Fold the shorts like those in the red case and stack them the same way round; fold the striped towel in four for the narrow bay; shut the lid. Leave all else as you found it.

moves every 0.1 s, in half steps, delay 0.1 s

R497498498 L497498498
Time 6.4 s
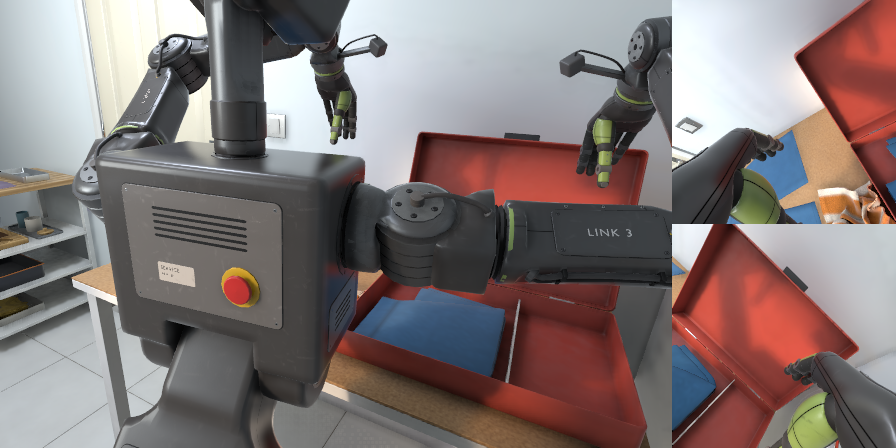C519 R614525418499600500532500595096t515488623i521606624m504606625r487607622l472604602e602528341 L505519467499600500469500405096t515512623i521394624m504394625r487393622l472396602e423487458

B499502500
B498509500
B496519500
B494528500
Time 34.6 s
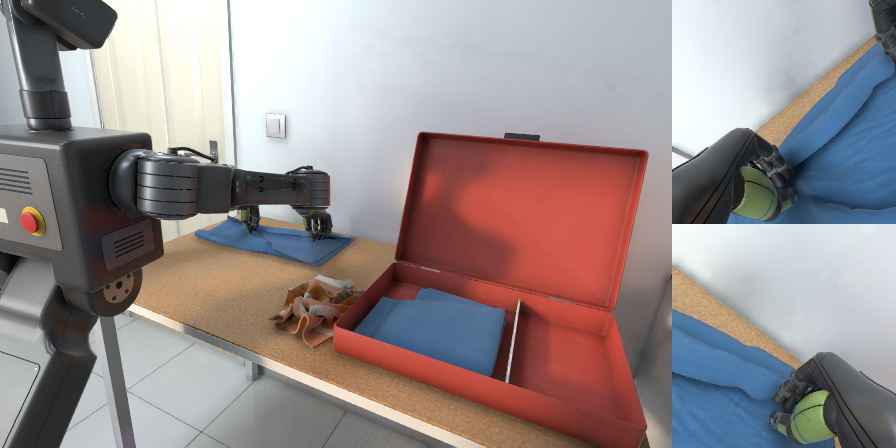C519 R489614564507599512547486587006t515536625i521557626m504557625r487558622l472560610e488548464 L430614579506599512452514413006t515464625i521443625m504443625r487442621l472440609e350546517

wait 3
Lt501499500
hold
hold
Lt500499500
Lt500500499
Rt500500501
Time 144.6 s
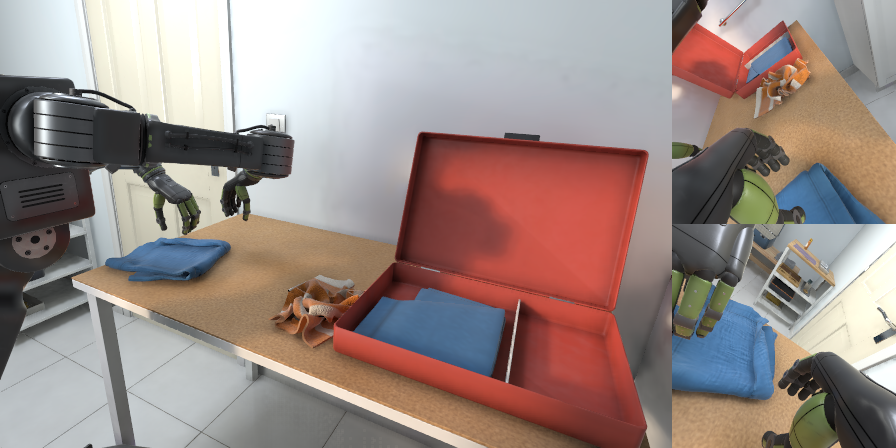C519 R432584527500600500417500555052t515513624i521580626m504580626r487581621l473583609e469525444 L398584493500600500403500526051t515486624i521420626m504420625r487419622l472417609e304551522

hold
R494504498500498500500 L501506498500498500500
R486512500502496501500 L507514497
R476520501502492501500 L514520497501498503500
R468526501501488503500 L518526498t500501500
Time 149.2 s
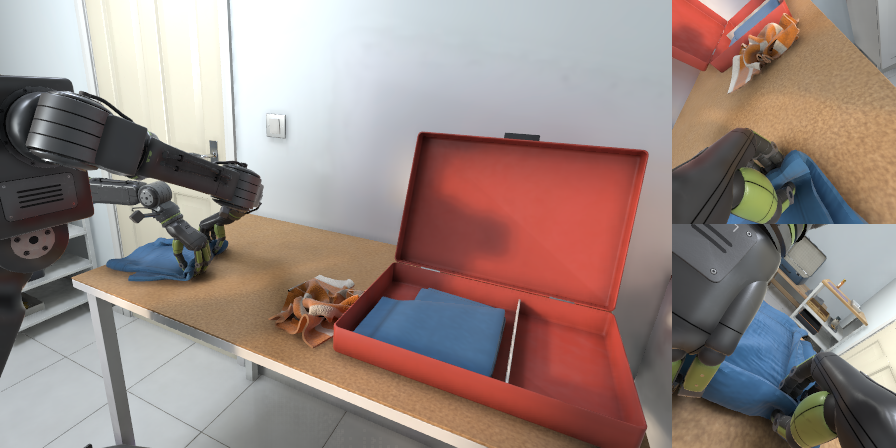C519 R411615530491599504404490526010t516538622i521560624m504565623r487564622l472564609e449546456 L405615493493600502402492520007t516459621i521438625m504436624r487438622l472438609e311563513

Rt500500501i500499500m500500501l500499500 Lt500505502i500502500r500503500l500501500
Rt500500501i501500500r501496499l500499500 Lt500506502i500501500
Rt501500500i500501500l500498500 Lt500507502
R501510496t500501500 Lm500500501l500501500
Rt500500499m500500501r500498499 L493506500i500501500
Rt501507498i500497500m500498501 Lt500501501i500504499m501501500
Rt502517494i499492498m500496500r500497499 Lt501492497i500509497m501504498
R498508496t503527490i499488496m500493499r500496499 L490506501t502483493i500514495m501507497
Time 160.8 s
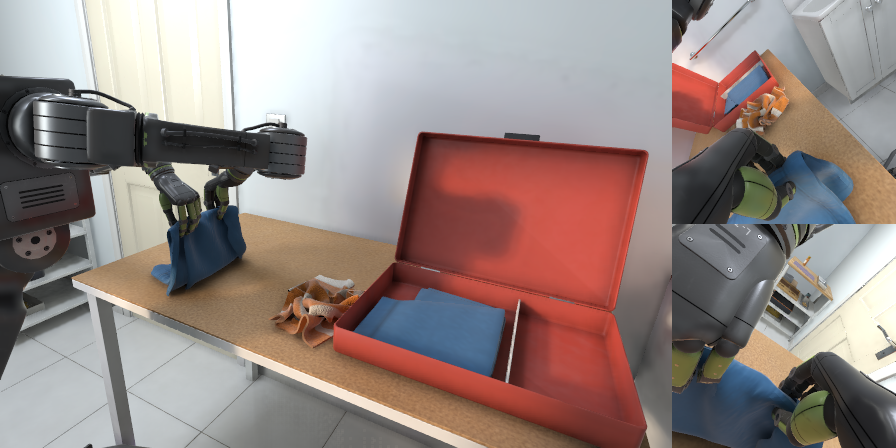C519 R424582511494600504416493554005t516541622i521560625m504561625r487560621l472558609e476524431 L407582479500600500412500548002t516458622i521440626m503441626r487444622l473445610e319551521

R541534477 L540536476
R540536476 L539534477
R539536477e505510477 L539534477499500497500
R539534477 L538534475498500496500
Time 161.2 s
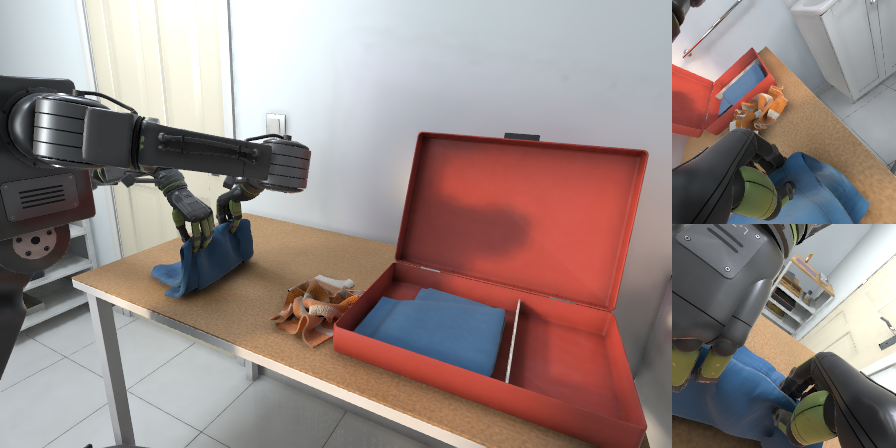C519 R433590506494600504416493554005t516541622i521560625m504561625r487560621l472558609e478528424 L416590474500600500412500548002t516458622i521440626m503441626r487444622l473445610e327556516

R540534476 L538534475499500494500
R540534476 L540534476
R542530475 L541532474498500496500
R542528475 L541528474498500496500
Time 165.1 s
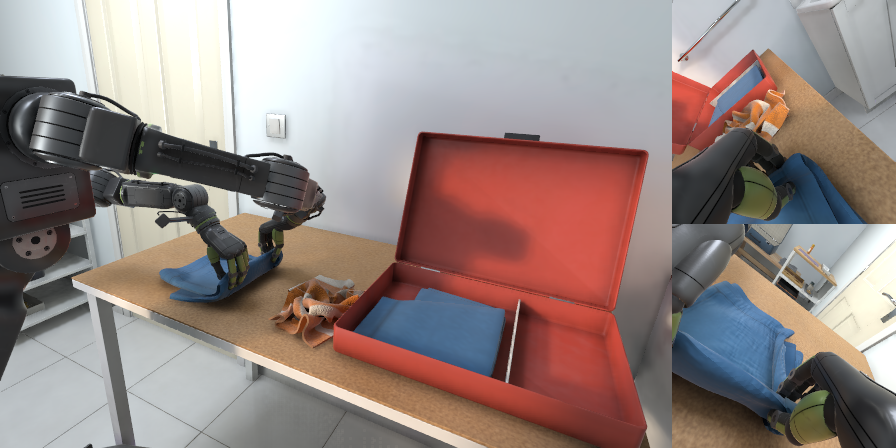C519 R461607503494600503416493554008t519536624i521558625m504561625r487559622l473555610e477536423 L439607462506600497412507548002t515458622i521440626m504441626r487444623l472445610e345561503

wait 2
R502496508
R504496512
R506494516
R510494518
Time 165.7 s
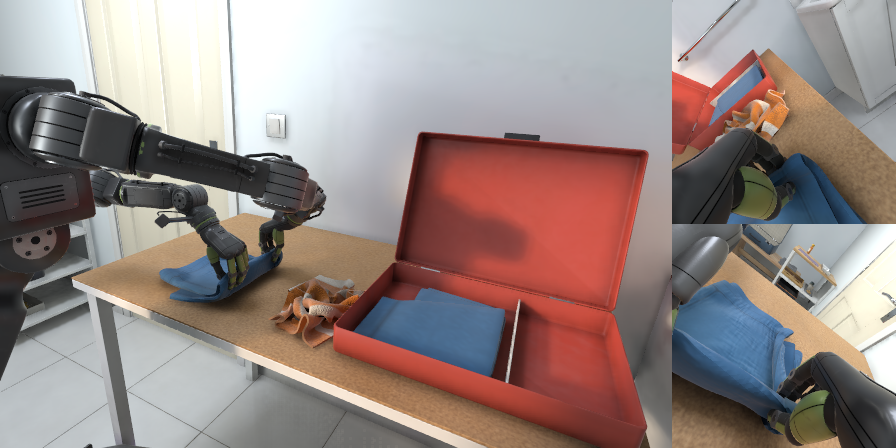C519 R461607504494600503416493554008t519536624i521558625m504561625r487559622l473555610e476536424 L439607462506600497412507548002t515458622i521440626m504441626r487444623l472444610e345561503

R510494521
R511494524
R510496521
R510496521
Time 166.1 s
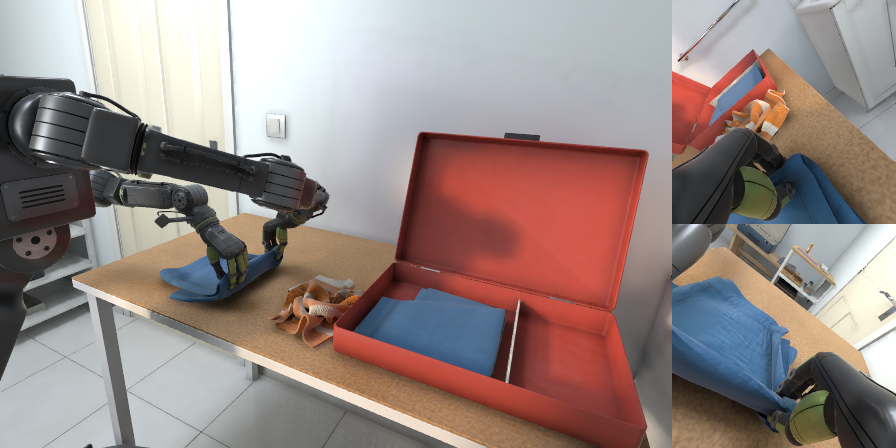C519 R463607508493600503416493554008t518537624i522558625m504561625r487559621l473555610e474537427 L439607462506600497412507548002t515458622i521440626m504441626r487444623l472444610e345561503

R510494518
R505494515
R502496508
hold
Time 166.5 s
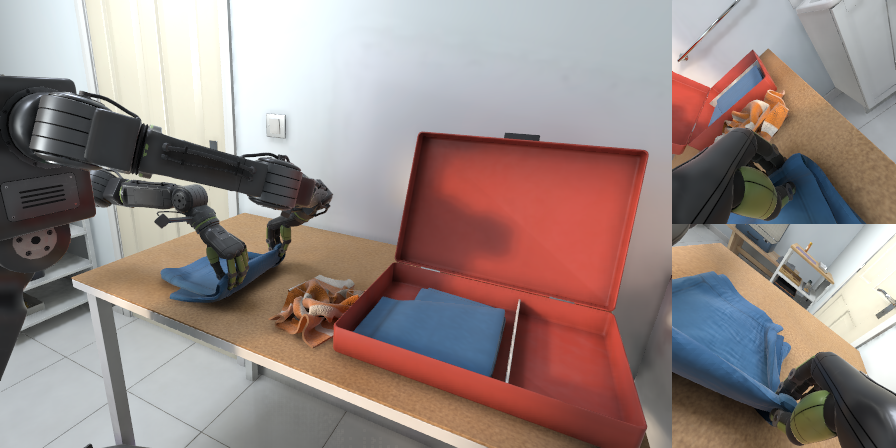C519 R465607511494600503416493554005t517539624i522558625m504560625r487559621l473555610e473537431 L439607462506600497412507548002t515458622i521440626m504441626r487444623l473445610e345561503

hold
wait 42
R501496506
R503496509
R506494513
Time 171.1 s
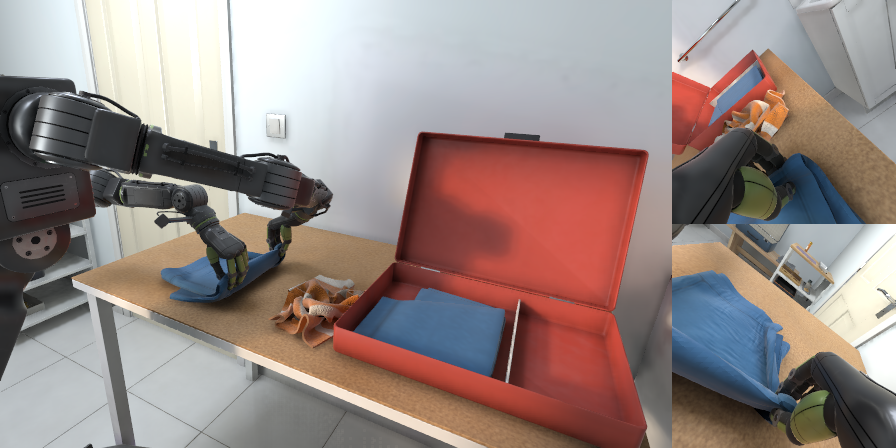C519 R466607512494600503416493554004t517539624i522558625m504559625r487559621l473555610e472537432 L439607462506600497412507548002t515458622i521440626m504441626r487444623l473445610e345561503

R507494514
R509496520
R510496521
R510494521
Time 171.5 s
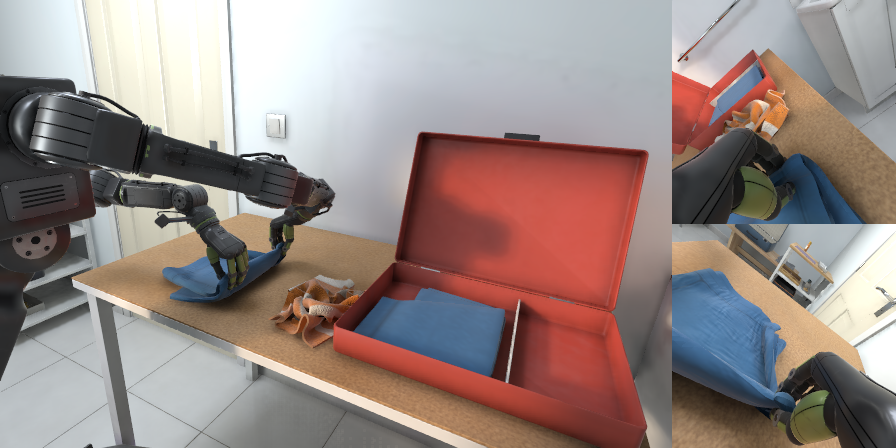C519 R467607515494600503416493554004t517539623i522558625m504559625r487559621l473555610e470538436 L439607462506600497412507548002t515458623i521441626m504441626r487444623l473445610e345561503

R510494521
R509494520 Lr501507497
R507494519
R502496508
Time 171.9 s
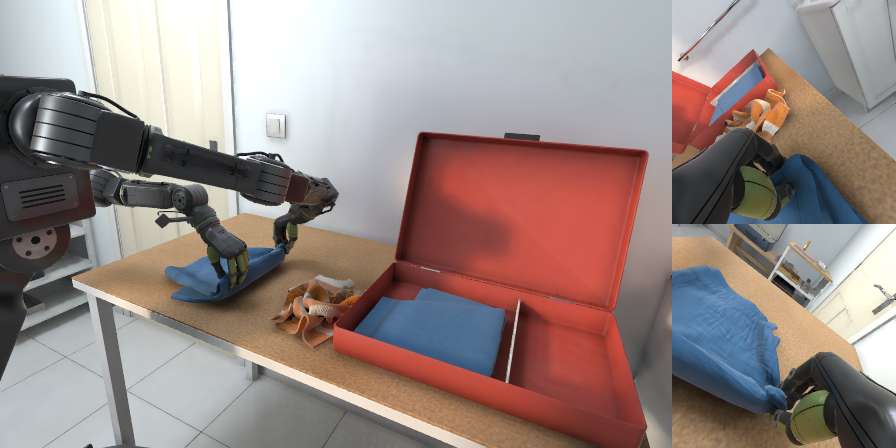C519 R470607519494600504416493554003t516540623i522557625m504559625r487559621l473555610e466538442 L439607462506600497412507548002t515458623i521441626m504441626r487444623l473445610e345561503

hold
hold
hold
hold
hold
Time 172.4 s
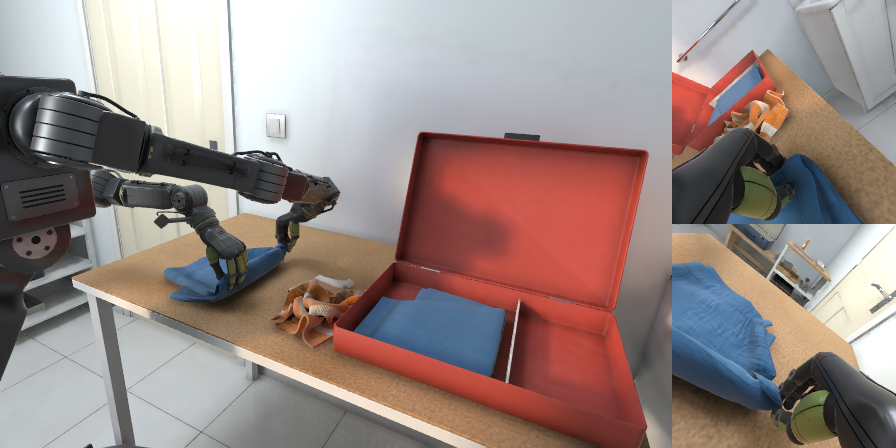C519 R470607520494600504416493554002t516541623i521556625m504559625r487559621l473555610e464538445 L439607462506600497412507548002t515458623i521441626m504441626r487445622l473445610e345562503

hold
R495496497
hold
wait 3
R497496501
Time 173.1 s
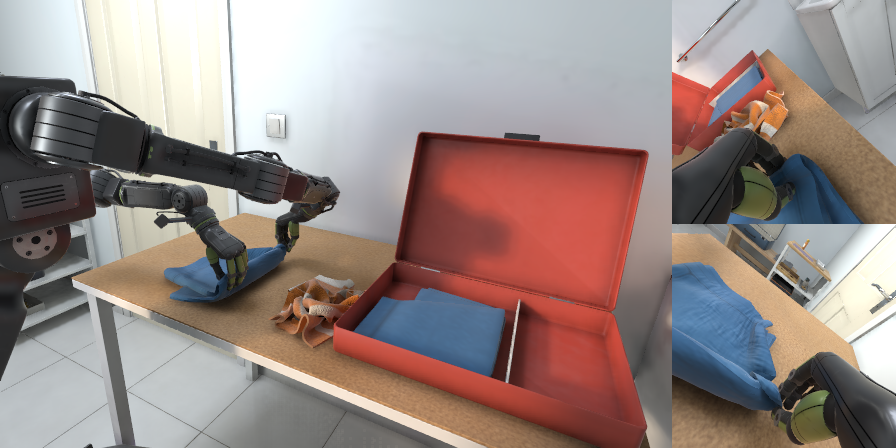C519 R470607520494600504416493554002t515541623i521556625m504559625r487559621l473555610e465538444 L439607462506600497412507548002t515458623i521441626m504441625r487445622l473445610e345562503

R497498501t500497500i500503500m500503500r500503500l499505500
R492498495t500485502i500513501m500512501r500512501l499511501
R485498486t499476502i500519501m500513501r500518500l499522500
R479500470t500478501i500517501m500516501r501513500l500520500e529498464
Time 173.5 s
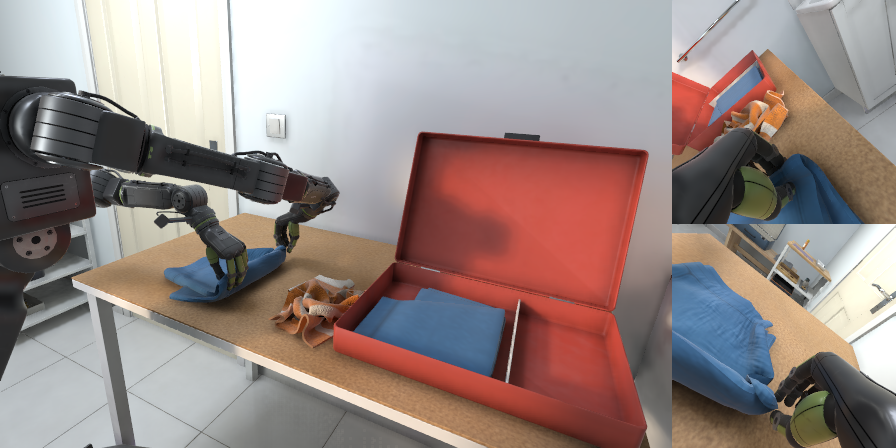C519 R470607520494600504416493554010t515536624i521560625m504563625r487563622l472560610e465538444 L439607462506600497412507548002t515458623i521441626m504441625r487445622l473445610e345562503

R475502458i500512500r500510499l501512499e534496448
R474502452r500505500l501506499e532498444
R471502453e527500448
R474502459t500499500e520498455
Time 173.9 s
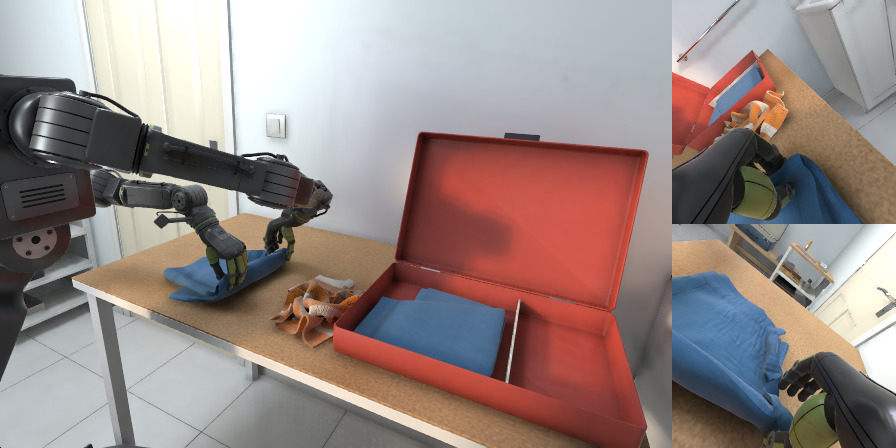C519 R465608511494600504416493554049t515515625i521579626m504579626r487579622l472580609e472537433 L439607462506600497412507548002t515458623i521441626m504441626r487445622l473445610e345561503

R479502467l500501500
R489500481
R494498494
hold
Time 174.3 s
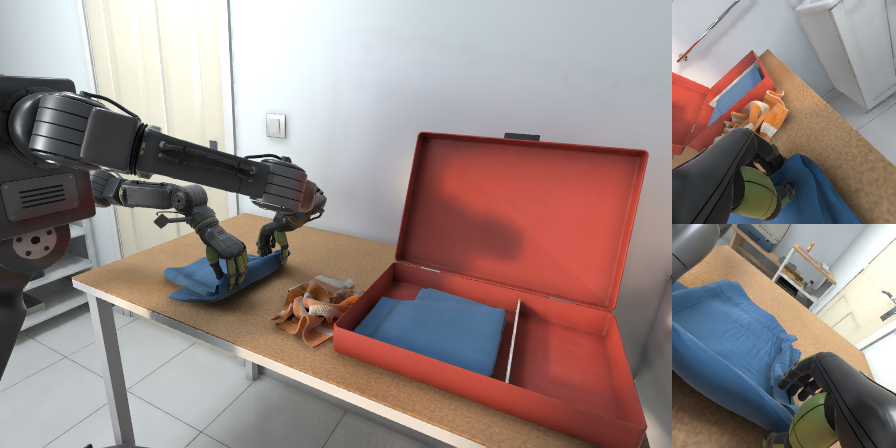C519 R462609505494600504416493554050t515514625i521579626m504579626r487580622l472582609e475537425 L439607462506600497412507548002t515458623i521441626m504441625r487445622l473445610e345562503

hold
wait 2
R497496498t500505500i500495500m500494500r500495500l500495500
R496494499
Rt500505500i500494500m500494500r500495500l500495500
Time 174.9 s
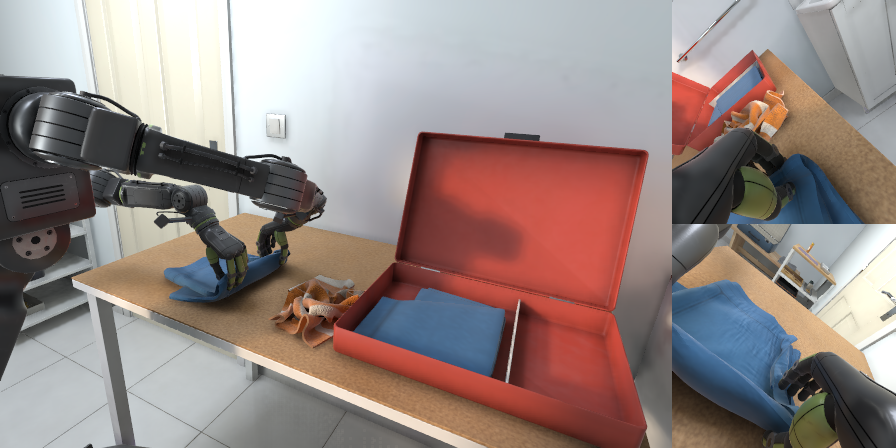C519 R461608506494600503416493554048t515515625i521578626m504578626r487579622l472581609e475537425 L439607462506600497412507548002t515458623i521441626m504441625r487445622l473445610e345562503

R497494501t500505500i500494500m500494500r500495500l500495500
Rt500505500i500493500m500494500r500495500l500495500
Rt500505500i500493500m500494500r500495500l500495500
Rt500505500i500493500m500494500r500495500l500495500
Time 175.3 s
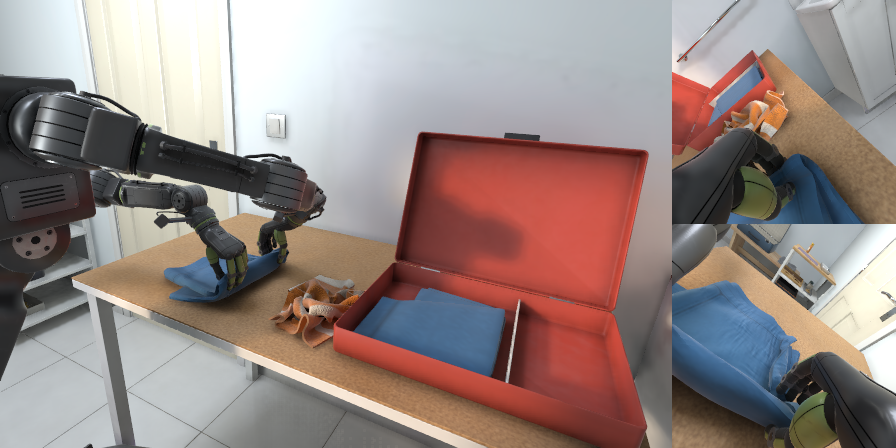C519 R461608506494600503416493554034t515521625i521570626m504569626r487571622l472573609e475537425 L439607462506600497412507548002t515458623i521441626m504441625r487445622l473445610e345562503

Rt500505500i500493500m500494500r500495500l500495500
Rt499506499i500493499m500494499r500494500l500495500
Rt499506499i500493499m500493499r500494500l500495500
Rt500505500i500494500m500494500r500494500l500495500
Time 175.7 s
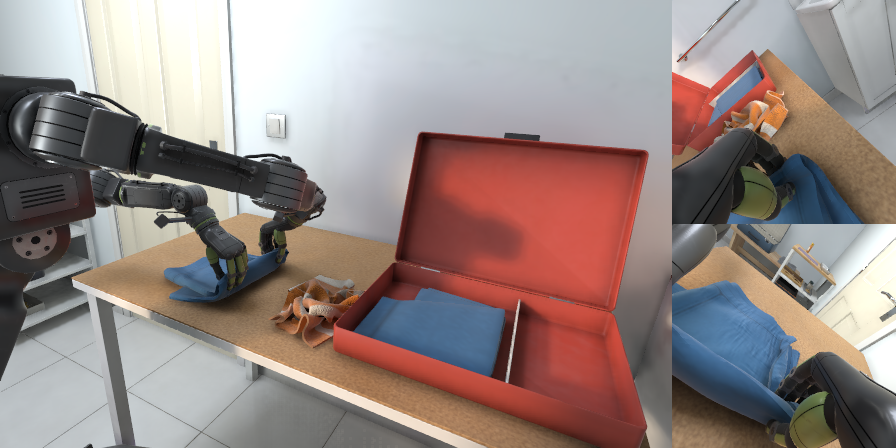C519 R461608506494600503416493554020t515526625i521561626m504562626r487565622l472567609e475537425 L439607462506600497412507548002t515458623i521441626m504441625r487445622l473445610e345562503

Rt500504500m500495500r500494500l500495500
Rt500505500i500495500m500494500r500494500l500495500
Rt500506499i500493499m500494499r500494500l500495500
Rt500507499m500493499r500494499l500495500
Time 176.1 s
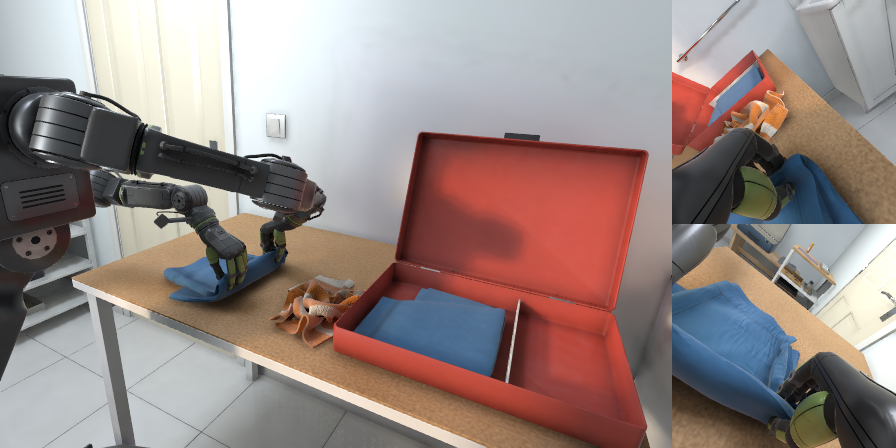C519 R461608506494600503416493554011t515530625i521556626m504556626r487558622l472561609e475537425 L439607462506600497412507548002t515458623i521441626m504441625r487445622l473445610e345562503

Rt500503499i499493499m500493499r500494499l500495500
Rm500493499r500494500l500495500
Rt500508498i499496499m500497498r500495500l500493500
R498496499t500513497i500496498m501497497
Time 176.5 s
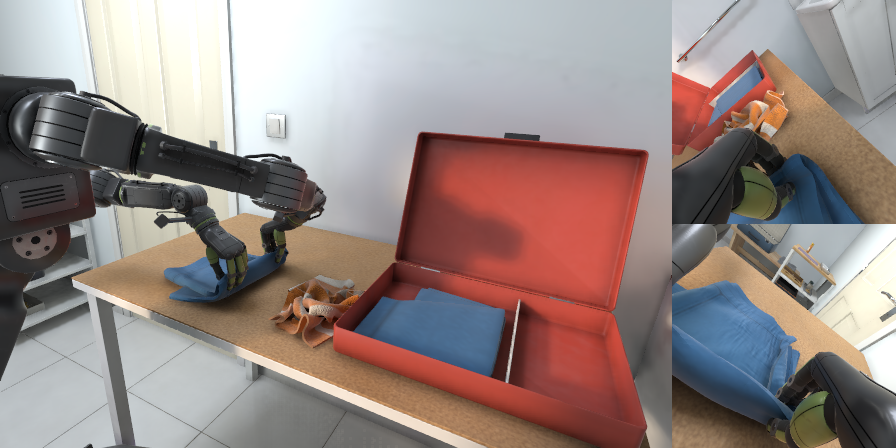C519 R461608506494600503416493554009t515527625i521551626m504551627r487550622l472555609e475537425 L439607462506600497412507548002t515458623i521441626m504441625r487445622l473445610e345562503

R501494503
R502494508
R503494514m500496499
R508496517
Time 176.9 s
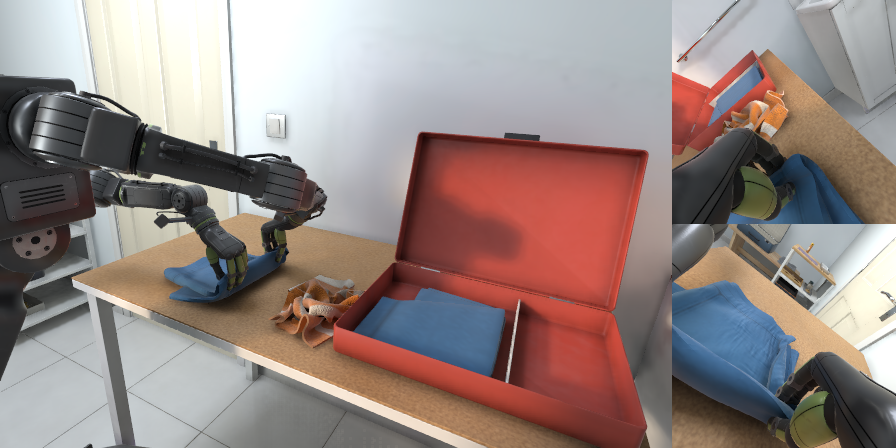C519 R462608506494600503416493554008t516529625i522552626m504552626r487548622l472549609e475537426 L439607462506600497412507548002t515458623i521441626m504441625r487445622l473445610e345562503

R512496522
R512496525
R512494525
R512494525
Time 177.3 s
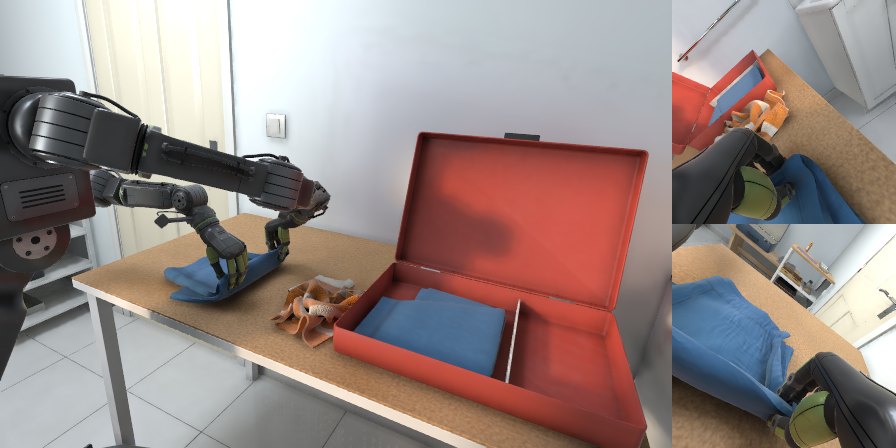C519 R464608510494600503416493554004t517532625i522552626m504551626r487547621l472549609e473537431 L439607462506600497412507548002t515458623i521441626m504441625r487445622l473445610e345561503

R510494525
R511496524
R511496524m500499499
R509496523
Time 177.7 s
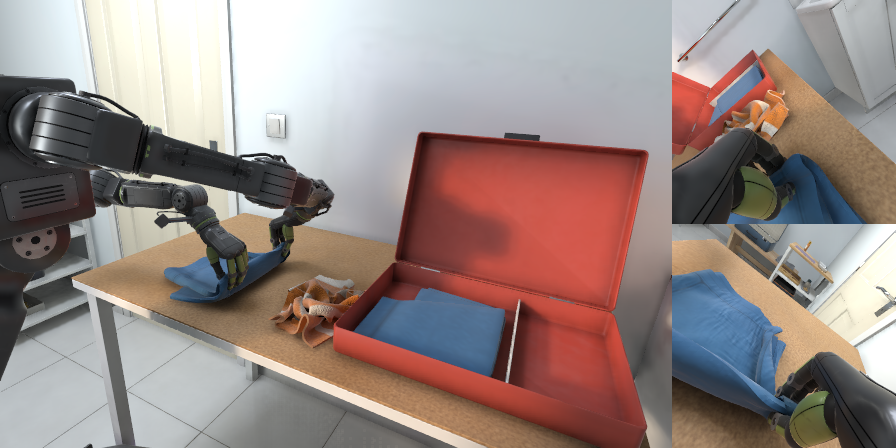C519 R467608515494600503416493554002t518534624i522552626m504549626r487547621l472549609e469538437 L439607462506600497412507548002t515458623i521441626m504441625r487445622l473445610e345561503

R507496519
R504496512t499505499i499496499
R501494506
hold
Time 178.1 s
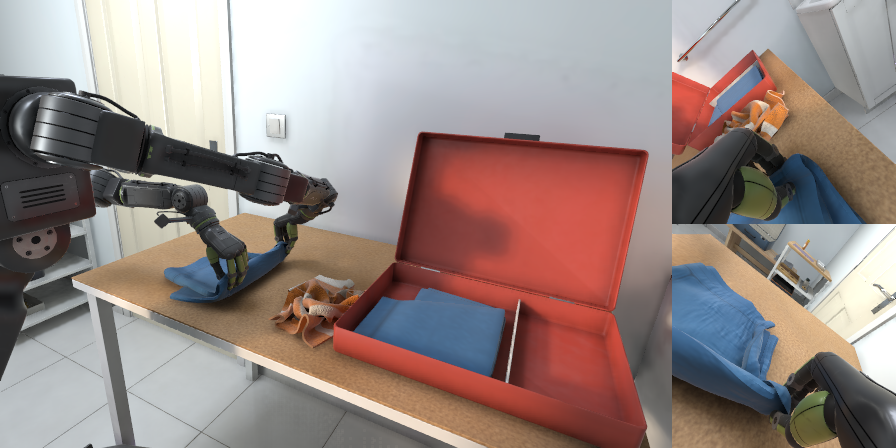C519 R469608519494600503416493554000t516536624i522551625m504550625r487547621l472549609e465538443 L439607462506600497412507548002t515458623i521441626m504441625r487445622l473445610e345561503

R498496499
Rt499505499
hold
R499496502t499504499i500498499m500501500r500502500l500502500
R501496506t499501500i500502500m500505500r500507500l499506500
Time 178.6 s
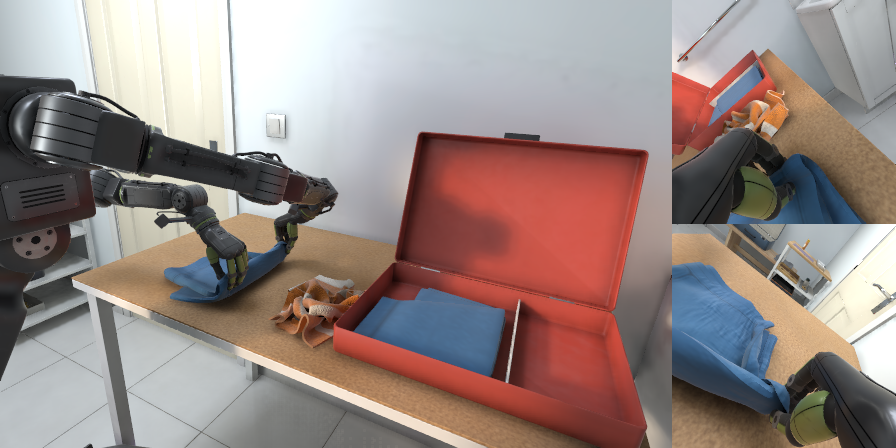C519 R469607520494600503416493554000t516537624i521551626m504549625r487547621l472549609e465538443 L439607462506600497412507548002t515458623i521441626m504441625r487445622l473445610e345562503

R501496506t499499500i500508501m500508500r500510501l501507500
Rt499498500i500507500m500507500r500509500l500508500
Ri500505499l500506500
Ri500501499m500502500l500504500
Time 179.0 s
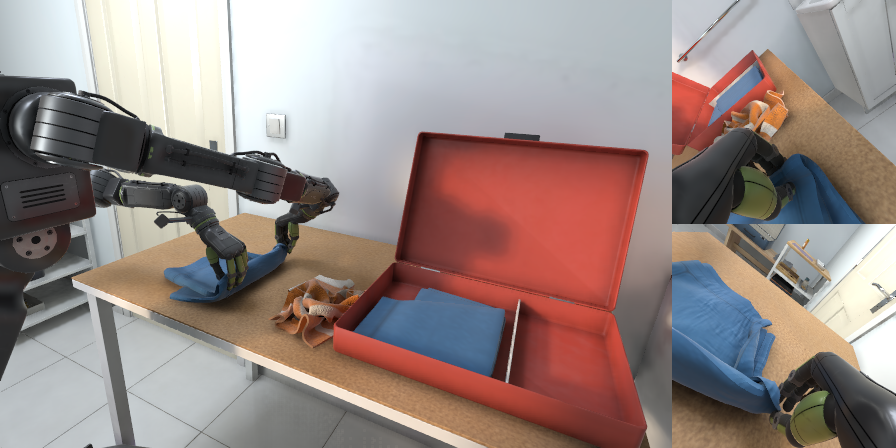C519 R470607521494600504416493554007t515536624i521558626m504557625r487557622l473558609e464538445 L439607462506600497412507548002t515458623i521441626m504441625r487445622l473445610e345562503

hold
Rl500501500
hold
R496496502501502498500
R497492512503504495500
R493484517505508492500
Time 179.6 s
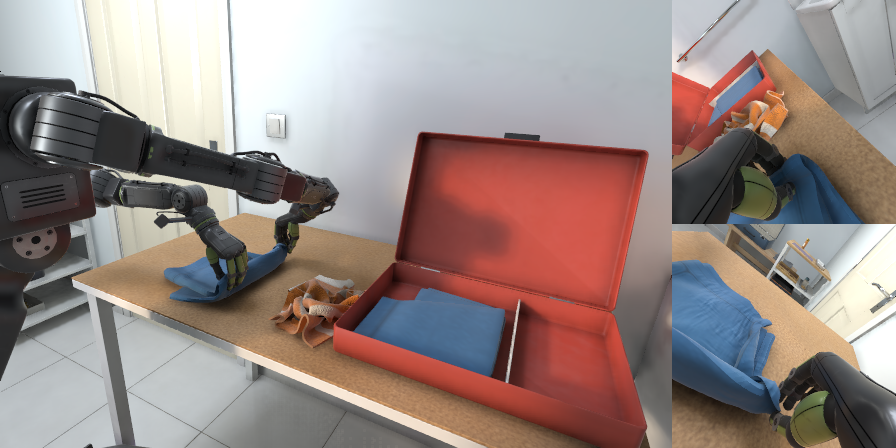C519 R470607521494600504416493554008t515535624i521559625m504558625r487559621l472561609e464538445 L439607462506600497412507548002t515458623i521441626m504441625r487445622l473445610e345562503

R483474515504512491500
R471468512503510492500e523476479
R463466509501506496500
R460468507
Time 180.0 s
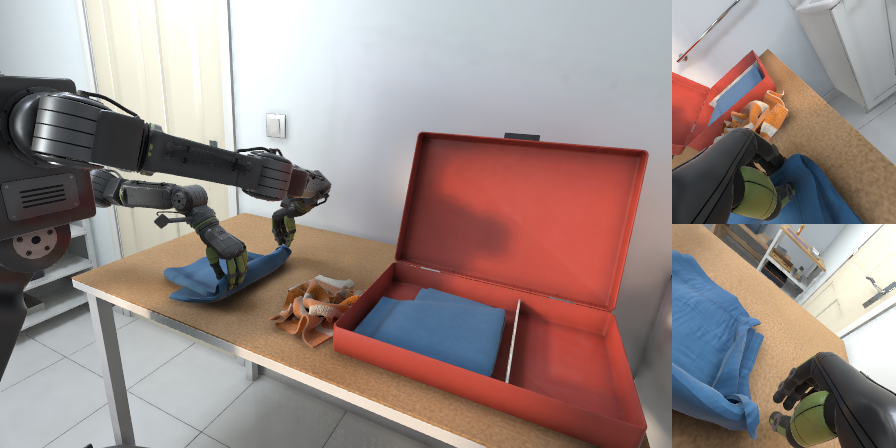C519 R467603525501600507420496560008t515535624i521559625m504558625r487559621l472561609e468535441 L439607462506600497412507548002t515458623i521441626m504441625r487445622l473445610e345562503

R457470508498502499500
R457472508498502499500
R453476505498502499500
R454482497498502499500
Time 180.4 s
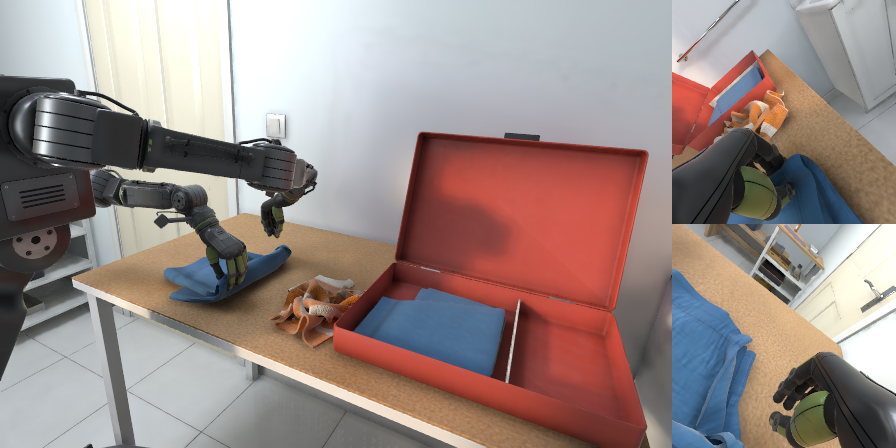C519 R459597527502600505421498561008t515535624i521559625m504558625r487559621l472561609e470531440 L439607462506600497412507548002t515458623i521441626m504441625r487445622l473445610e345562503

R459492483496502499500
R462498470496500499500e512486486
R466500464
R469500460497500501500
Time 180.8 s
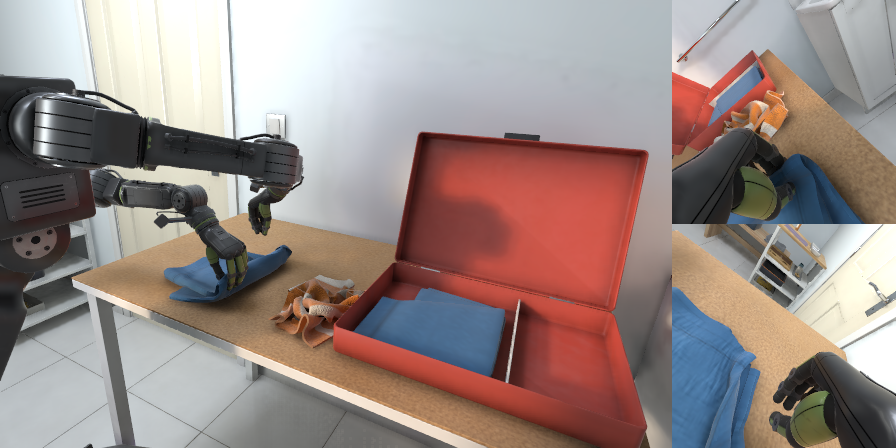C519 R450596524503600503422500562008t515535624i521559625m504558625r487559621l472561609e472528438 L439607462506600497412507548002t515458623i521441626m504441625r487445622l473445610e345562503

R471502457
R472502458496500499500
R472504458
R474506459497500501500
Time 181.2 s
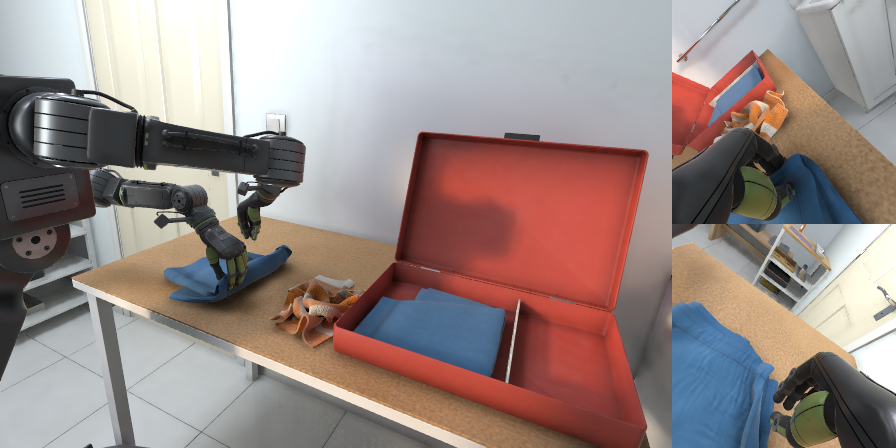C519 R444596515503600501422502562008t515535624i521559625m504558625r487559621l472561609e475527432 L439607462506600497412507548002t515458623i521441626m504441625r487445622l473445610e345562503

R476510460497500501500
R479518462
R482528469498500499500e503506488
R486538477e499508497
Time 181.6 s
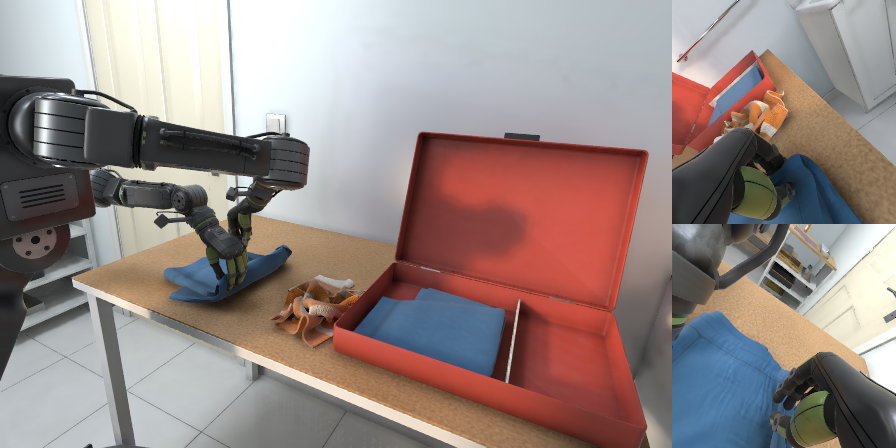C519 R439599507503600499422503562008t515535624i521559625m504558625r487559621l472561609e477527427 L439607462506600497412507548002t515458623i521441626m504441625r487445622l473445610e345562503

R489542481
R496542488
R506538502
R513528516
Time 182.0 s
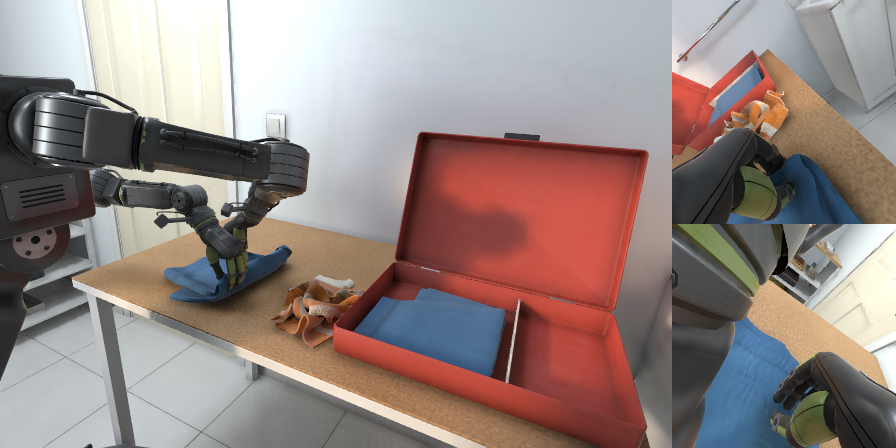C519 R438609503503600498422503562008t515535624i521559625m504558625r487559621l472561609e477530426 L439607462506600497412507548002t515458623i521441626m504441625r487445622l473445610e345562503

R519514529
R521502538
R521498540
R521498540
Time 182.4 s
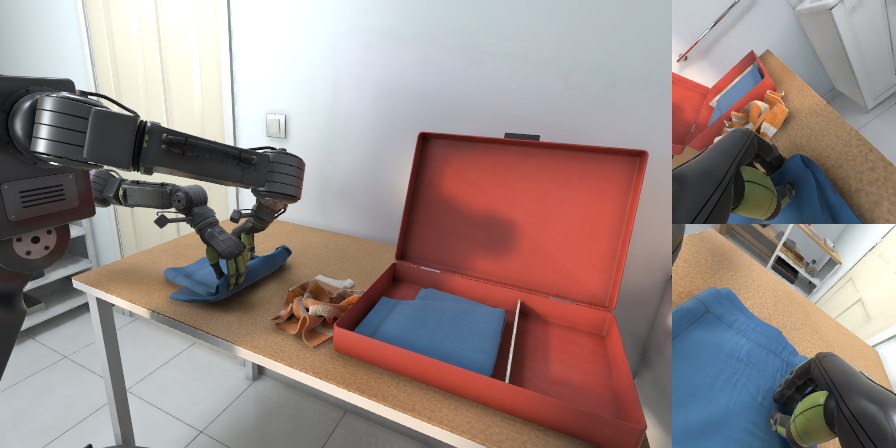C519 R442613508503600498422503562008t515535624i521559625m504558625r487559621l472561609e474534430 L439607462506600497412507548002t515458623i521441626m504441625r487445622l473445610e345562503

R520496542503500499500
R521496540504500498500
R521498540505500496500e480504530
R521496540508500495500e481502528
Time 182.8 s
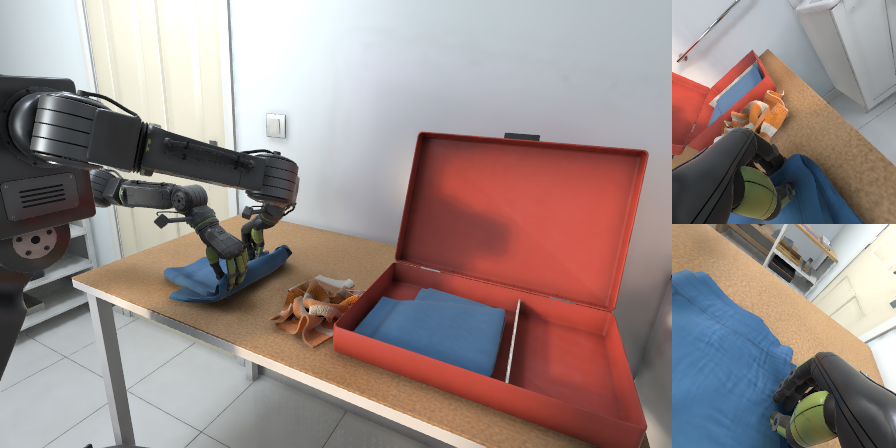C519 R447613518503600500422503562008t515535624i521559625m504558625r487559621l472561609e470537436 L439607462506600497412507548002t515458623i521441626m504441625r487445622l473445610e345562503

R521492538509500497500
R517482528
R514468519504500501500
R510454511503500502500t500499500i500501500m500501500r500501500l500501500
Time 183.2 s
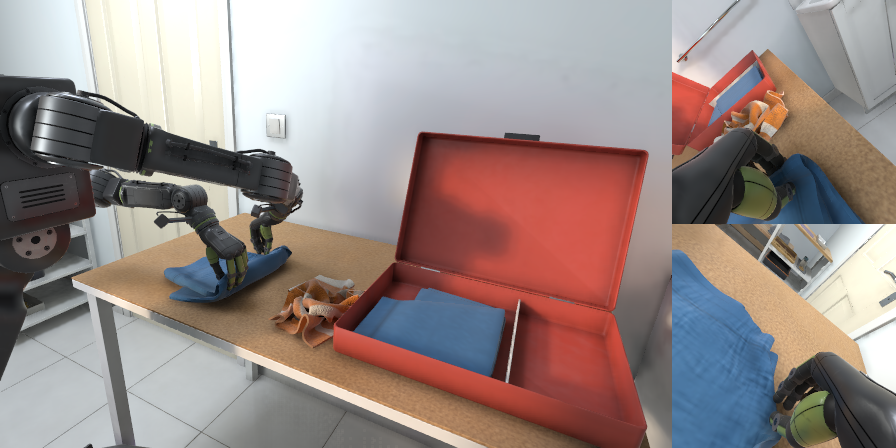C519 R452611526505600504422501562008t515535624i521559625m504558625r487559621l472561609e467537441 L439607462506600497412507548002t515458623i521441626m504441625r487445622l473445610e345562503

R507450500502498504500
R505450492499496504500t500498500i500502500m500503500r500503500l500503500
R506454480498494503500m500502500
R508456474t500497500i500503500m500503500r500503500l500503500
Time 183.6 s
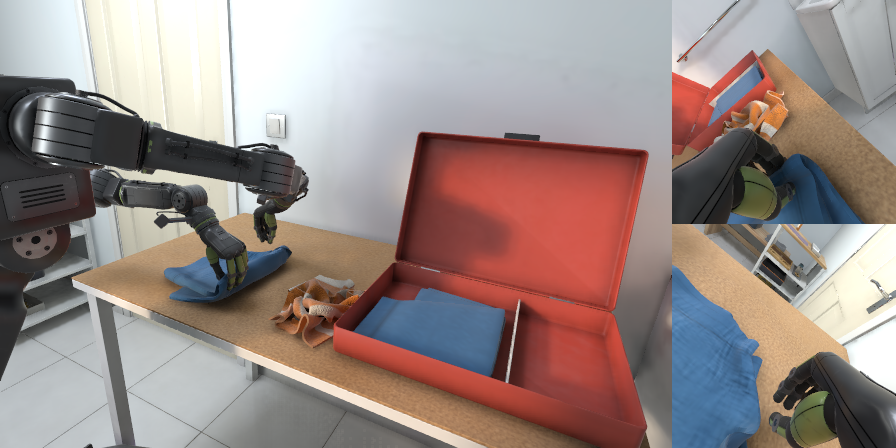C519 R455602527502600506421498561011t515534624i521560625m504560625r487560621l472562609e469533440 L439607462506600497412507548002t515458623i521441626m504441625r487445622l473445610e345562503

R507458471501496503500e520476477
R506462468499496504500t500497500i500503500m500502500r500502500l500502500
R506462468498496503500
R505468470499496502500m500502500r500502500l500502500
